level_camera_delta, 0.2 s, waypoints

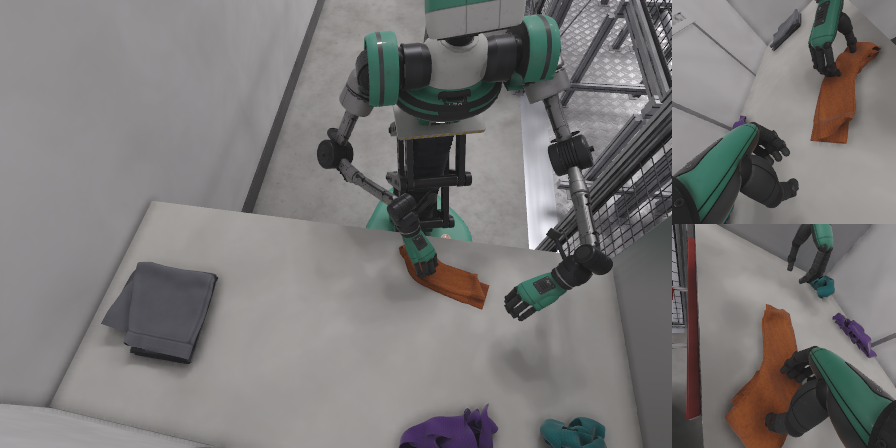R 180 1083 477, -1 100 4, 56 3 -83, 60, tips 15 9 125, 21 84 125, 4 84 125, -13 85 121, -28 87 109. L 415 1020 312, -2 99 -12, 96 6 28, 34, tips 15 -22 124, 21 -71 125, 4 -71 125, -13 -72 122, -28 -74 109. Base. Camera 1950, -7 87 49, 100 8 0

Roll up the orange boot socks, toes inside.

R500505501500500500501t500500500i500500500m500500500r500500500l500499500 L500500500500500500499t500500500i500500500m500499500r500500500l500500500 B500500500
